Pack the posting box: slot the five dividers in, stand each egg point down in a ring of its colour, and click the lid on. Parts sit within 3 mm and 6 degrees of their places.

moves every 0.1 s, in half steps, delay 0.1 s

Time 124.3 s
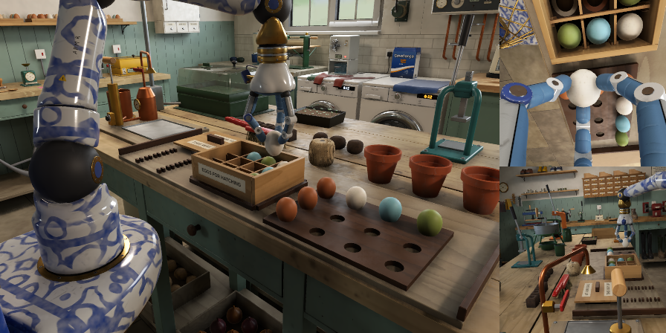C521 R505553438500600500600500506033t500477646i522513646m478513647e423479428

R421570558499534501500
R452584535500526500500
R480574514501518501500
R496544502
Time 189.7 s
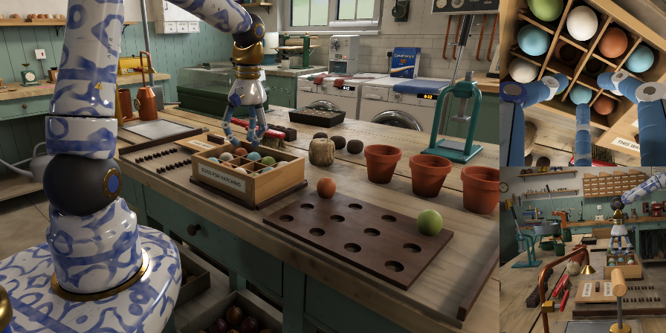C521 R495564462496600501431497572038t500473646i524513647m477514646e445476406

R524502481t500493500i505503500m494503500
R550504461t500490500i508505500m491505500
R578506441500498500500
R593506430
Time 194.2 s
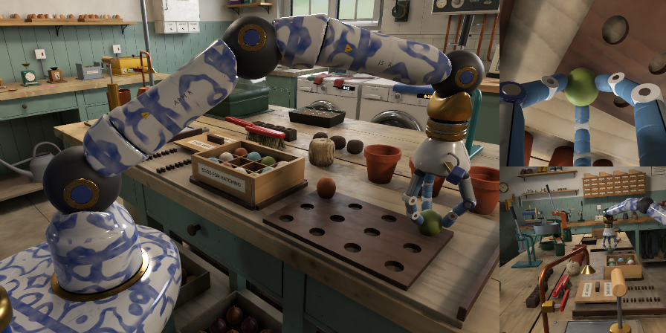C521 R580581397500600500427500568034t500473646i520512647m478512646e500508400

R464430529501498498500e460456516
R434428551500498500500t500504499i493496497m505499498
R411438571m506498498
R401456578499498502500
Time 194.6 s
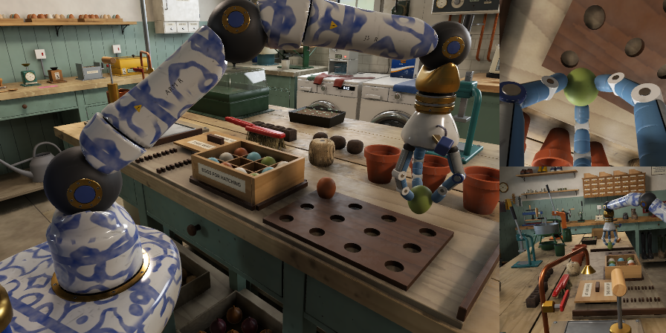C521 R571567405501600500426500567034t500473646i520512646m478511646e488496404

R397472582
R392478584499498502500
R392484584
R392488584e419462504
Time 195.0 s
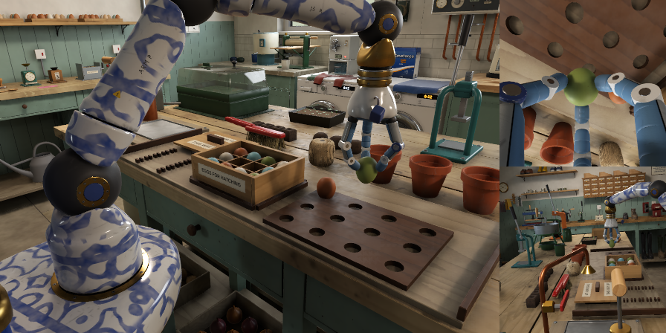C521 R549562421501600500425501567034t500473646i520512646m478511646e469484407

R394492585500498503500e426470502
R394494585
R392496584
R394498583499498502500
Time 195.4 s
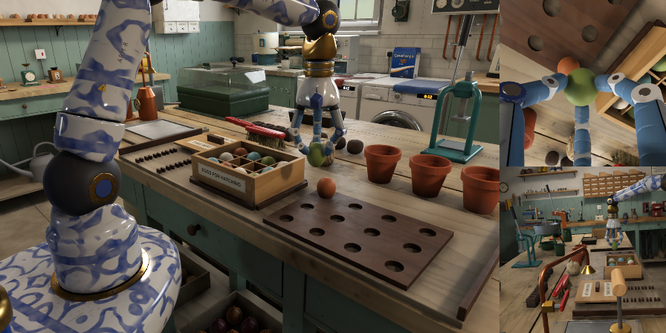C521 R527560438500600500425501566034t500473646i520512646m478511646e454478406

R392502584
R394508585
R397516582500498503500
R402526576
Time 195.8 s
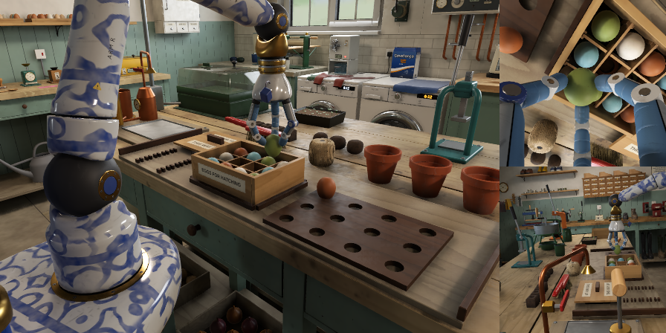C521 R505561455500600499424501565034t500473646i520512646m478511646e446476405

R426538558
R453542536
R478530516
hold
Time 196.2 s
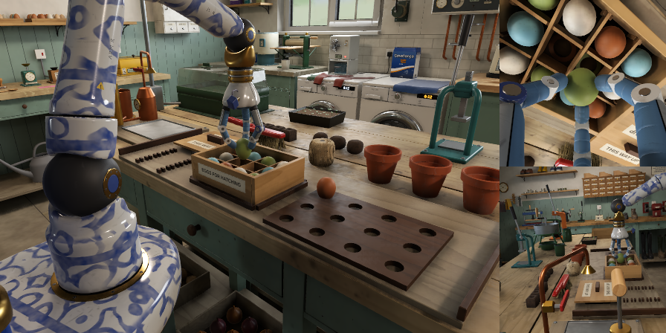C521 R491569466500600498424501565034t500473646i520512646m478511646e444477408

Rt500505498i493495497m506499498
hold
R500502500
R500518500503500500500
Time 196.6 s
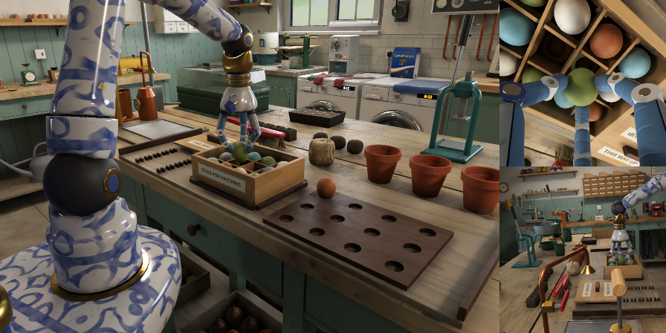C521 R491570466499600499424501565034t500473646i520512646m479512646e444477408

R500532497504500498500
R500534497
R498528499501500498500
R500516500
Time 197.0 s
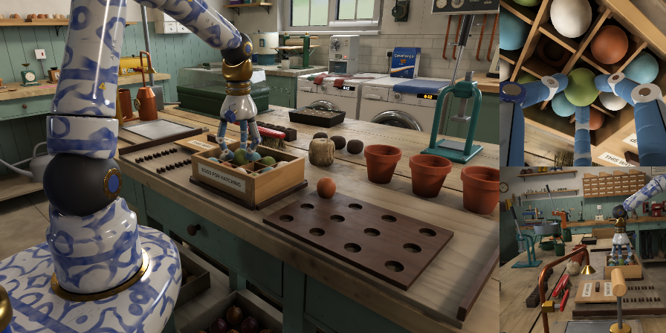C521 R491576466500600500424500565034t500473646i520512646m479512646e444478410

hold
hold
hold
Rt500503499i494497498m504499499
Rt500501500i498499500m501500500
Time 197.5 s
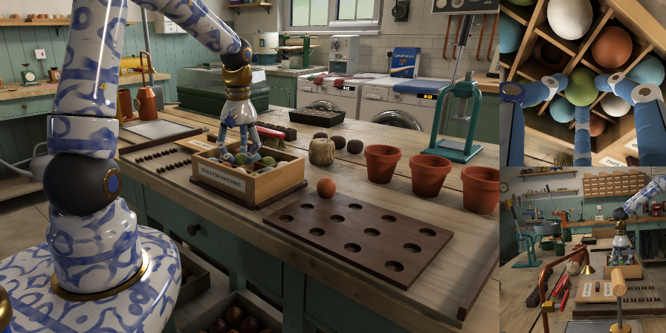C521 R491577466501600501424500565034t500473646i520512647m479512646e445478410

Rt500499500i501500500m499500500
Ri500500499m500500499
R500498500m501500500
R500486500t500501500m501500500
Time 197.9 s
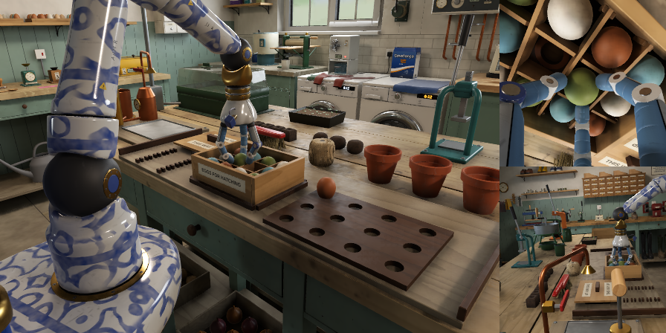C521 R491577466501600501424500565036t500472646i521512647m478512645e445478410

R500472500t500501500i503502500m499501500
R500466500m498501501
R500470500
R502482501t500500501m499501501
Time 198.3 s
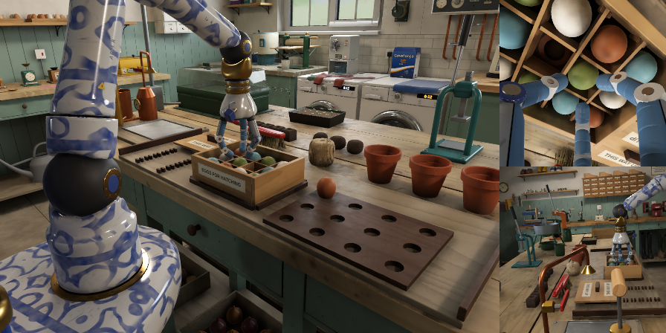C521 R491572466501600501424500565037t500473646i523514646m477513646e444477407

R500492500
hold
hold
R484518497
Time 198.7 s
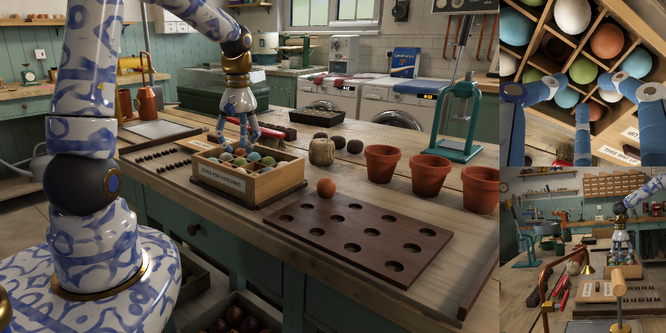C521 R491570466501600501424500565039t500473647i524514646m477513647e444476407

R471532494
R476528495
R491514498
R500508503
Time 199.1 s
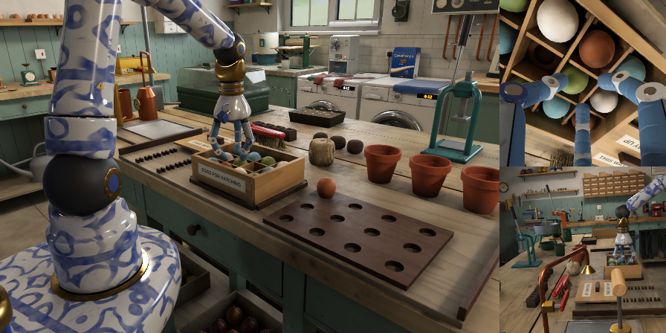C521 R487575465501600501424500565039t500473647i524514646m477513647e443476407

R500506506
R498502509
R495498512
R494496513
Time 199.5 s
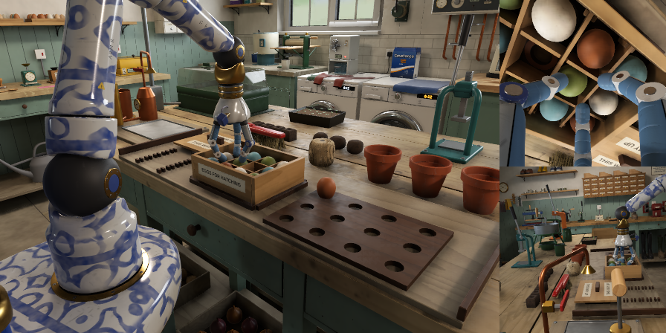C521 R487576466501600500424500565039t500473647i524514646m477513647e443477408

R495498512
Rt500501499
R500502500t500502499
R503500497t500503499
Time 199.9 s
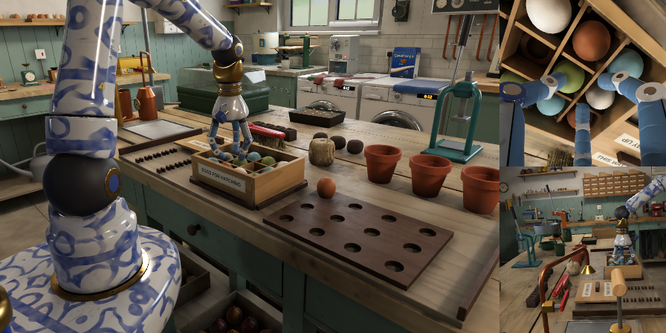C521 R486575468501600500424501565040t500471647i524514646m477513647e443477408

R503494497
R504486495t500501500
R505480494
R511478491t500499500
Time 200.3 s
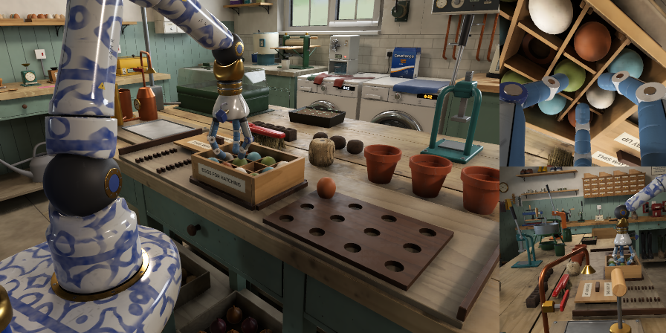C521 R486573467501600501424500565038t500473646i524514646m477513647e443476407

R512482489
R509490492
R504496495
hold
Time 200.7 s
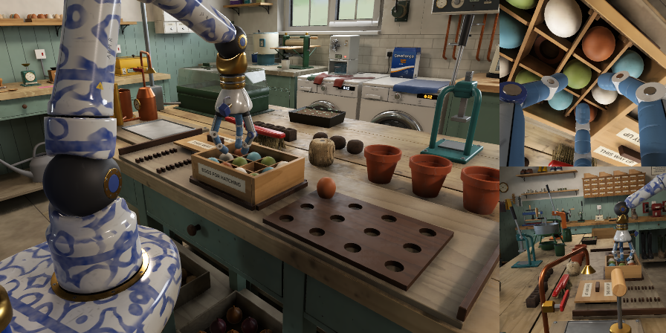C521 R488570465501600501424500565039t500473646i524514646m477513647e443476406

hold
R530492484t500497500i503501500m497502500
R564486466500498500500t500491500i508504500m492505500
R597488446500496500500t500491500i508504500m492505500e523506507
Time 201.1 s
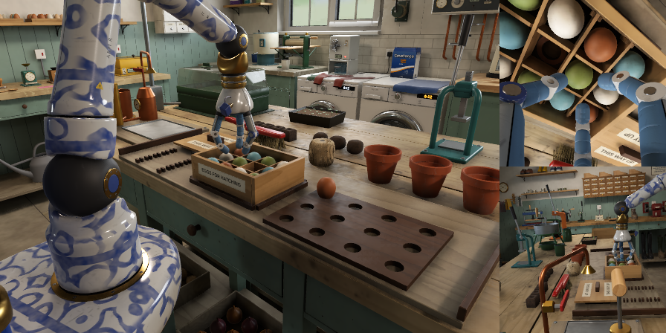C521 R492569463501600501424500565042t500471646i525515646m475514647e445476405

R613496434e532510515
R621500431500496500500
R625502429
R624508428498496499500
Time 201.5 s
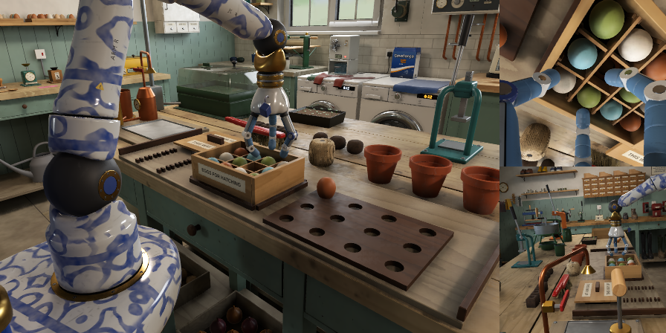C521 R516568450500600501422499562058t500463646i532518646m468519647e454479409

R618514431498496499500
R595522445
R568526461
R535520480
